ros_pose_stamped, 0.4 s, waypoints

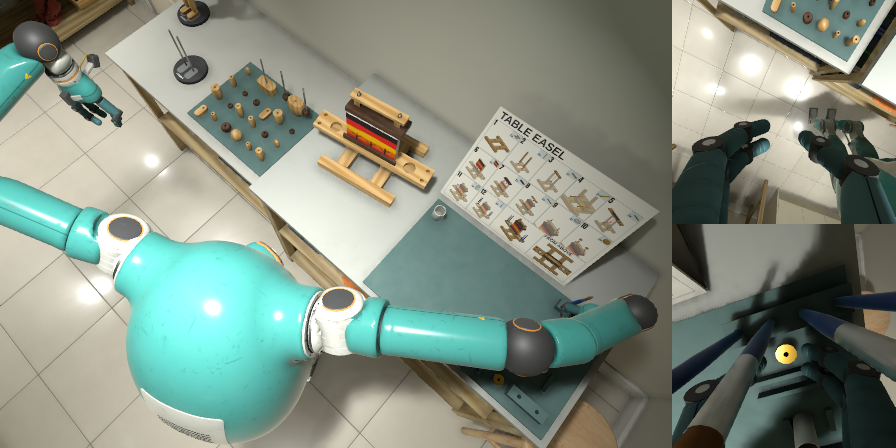R 275 -786 46, -1 -1 -100, -62 -78 1, 37, tips 0 -28 145, 12 27 147, -12 26 146. L 341 441 302, 0 0 -100, 0 -100 0, 30, tips 0 25 146, 12 -23 147, -12 -23 147. Base. Camera -25 -278 1102, 33 13 -93, 32 -95 -2
right_pose: {position: {x: 0.2746, y: -0.7863, z: 0.0464}, orientation: {x: 0.944, y: -0.331, z: -0.002, w: 0.005}}
right_gripper: {position: 0.0372}
right_thumb: {thumb_x: 0.0000, thumb_y: -0.0278, thumb_z: 0.1454}
right_index: {index_x: 0.0115, index_y: 0.0267, index_z: 0.1466}
right_middle: {middle_x: -0.0115, middle_y: 0.0264, middle_z: 0.1464}
left_pose: {position: {x: 0.3406, y: 0.4411, z: 0.3017}, orientation: {x: 1.000, y: -0.001, z: -0.001, w: 0.000}}
left_gripper: {position: 0.0305}
left_thumb: {thumb_x: 0.0000, thumb_y: 0.0245, thumb_z: 0.1458}
left_index: {index_x: 0.0115, index_y: -0.0230, index_z: 0.1468}
left_middle: {middle_x: -0.0115, middle_y: -0.0231, middle_z: 0.1468}
base: {forward: 0.0000, left: 0.0000, turn_left: 0.000}

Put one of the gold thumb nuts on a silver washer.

right_pose: {position: {x: 0.2741, y: -0.7865, z: 0.0267}, orientation: {x: 0.944, y: -0.331, z: 0.001, w: 0.002}}
right_gripper: {position: 0.0374}
right_thumb: {thumb_x: 0.0000, thumb_y: -0.0284, thumb_z: 0.1452}
right_index: {index_x: 0.0115, index_y: 0.0269, index_z: 0.1462}
right_middle: {middle_x: -0.0115, middle_y: 0.0267, middle_z: 0.1460}
left_pose: {position: {x: 0.3408, y: 0.4409, z: 0.3017}, orientation: {x: 1.000, y: -0.001, z: -0.001, w: 0.000}}
left_gripper: {position: 0.0303}
left_thumb: {thumb_x: 0.0000, thumb_y: 0.0251, thumb_z: 0.1461}
left_index: {index_x: 0.0115, index_y: -0.0228, index_z: 0.1470}
left_middle: {middle_x: -0.0115, middle_y: -0.0228, middle_z: 0.1470}
